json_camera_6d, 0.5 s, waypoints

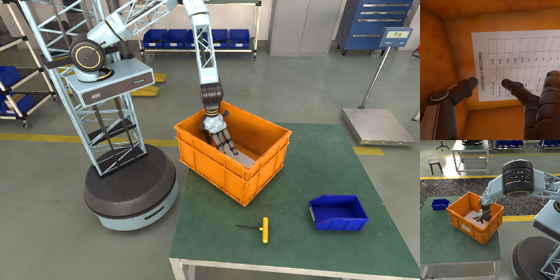R 19 24 1142, 6 79 61, 62 45 -64, 50, tips 0 -38 176, 30 119 162, 0 36 178, -30 119 162. Camera 1441, -3 -77 -64
{"arm": {"position": [0.019, 0.024, 1.142], "rotation": [0.779, -0.417, 0.469, 0.625, 0.448, -0.639], "gripper": 0.050, "thumb": [0.000, -0.038, 0.176], "index": [0.030, 0.119, 0.162], "middle": [0.000, 0.036, 0.178], "ring": [-0.030, 0.119, 0.162]}}

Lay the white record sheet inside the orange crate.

{"arm": {"position": [0.016, -0.049, 1.080], "rotation": [0.778, -0.417, 0.470, 0.626, 0.448, -0.639], "gripper": 0.050, "thumb": [0.000, -0.038, 0.176], "index": [0.030, 0.121, 0.160], "middle": [0.000, 0.035, 0.178], "ring": [-0.030, 0.124, 0.157]}}
